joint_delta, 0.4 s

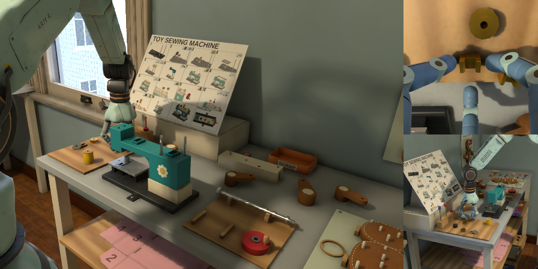R joints -30 46 83 -6 43 66, 480 297 23, 0 0 -100, 85 -52 0, 36, tips 0 -26 147, 23 13 146, -23 13 146. Torso joints 271. Base. Camera -125 -429 435, 76 53 -37, 58 -81 5

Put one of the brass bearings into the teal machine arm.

R500503500500497501484t500512500i490494500m510494500 B500500500
